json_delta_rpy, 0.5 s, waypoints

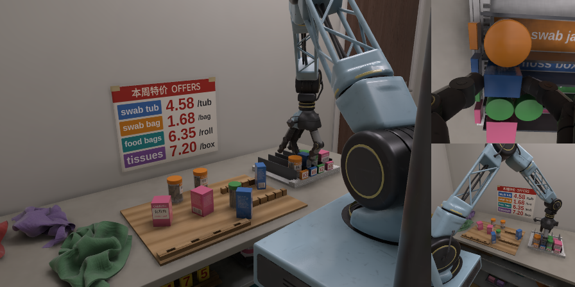R 571 -439 103, 1 0 -100, 100 -7 1, 45, tips 0 -36 176, 30 101 175, 0 32 177, -30 103 173. Camera -156 552 499, 76 -58 -28, -61 -79 -4

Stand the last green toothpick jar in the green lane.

{"arm": {"position": {"x": -1.0, "y": 37.9, "z": 41.0}, "rotation": {"roll": 0.3, "pitch": -0.3, "yaw": 11.1}, "grip": 0.35, "thumb": {"thumb_x": 0.0, "thumb_y": -3.7, "thumb_z": 0.0}, "index": {"index_x": 0.0, "index_y": 18.4, "index_z": -13.5}, "middle": {"middle_x": 0.0, "middle_y": 4.2, "middle_z": 0.0}, "ring": {"ring_x": 0.0, "ring_y": 11.3, "ring_z": -7.5}}}
